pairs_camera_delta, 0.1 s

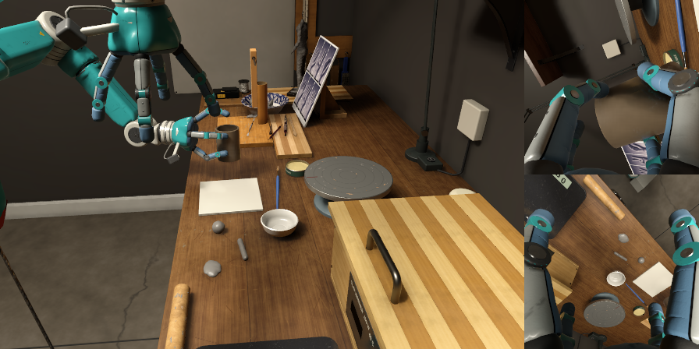R -134 -82 520, 2 87 48, -7 -48 87, 126, tips 0 -73 123, 72 0 123, 0 72 123, -72 0 123. L -94 -95 1010, 99 7 -13, -6 99 11, 81, tips 0 41 124, 13 0 124, 0 -53 123, -58 0 127. Camera 1339, -2 -87 -49

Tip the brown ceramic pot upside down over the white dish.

R: position x=+0 y=+0 z=+0 | L: position x=+19 y=+19 z=-40 rotation rx=-4.5 ry=-2.5 rz=-0.5 grip=-1 thumb thumb_x=+0 thumb_y=-1 thumb_z=-1 index index_x=-14 index_y=+0 index_z=-7 middle middle_x=+0 middle_y=-1 middle_z=+0 ring ring_x=+20 ring_y=+0 ring_z=+1
